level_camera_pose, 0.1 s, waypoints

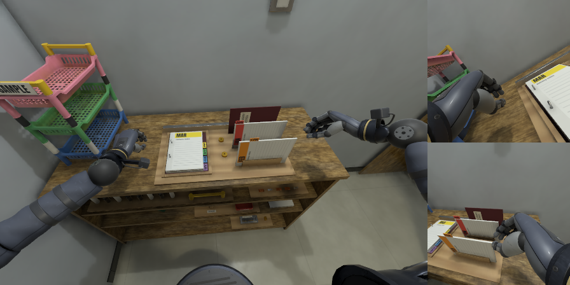R 323 415 415, -67 73 12, 3 -13 99, 9, tips 15 35 124, 21 59 125, 4 59 125, -13 60 122, -28 62 110. L -274 506 448, 8 82 56, 6 56 -83, 8, tips 15 -35 124, 21 -58 126, 4 -58 125, -12 -59 122, -28 -61 109. Base. Head -8 48. Camera 612, 0 75 66, 100 0 0
R581604354433573512503487599009t500500500i500500500m500500500r500500500l500500500 L431626362508582556506556417008t500500500i500500500m500500500r500500500l500500500 B500500500 E500500

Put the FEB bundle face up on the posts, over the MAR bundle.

R579606354433573512503487599009 L432626362i500501499r500499500 E500499
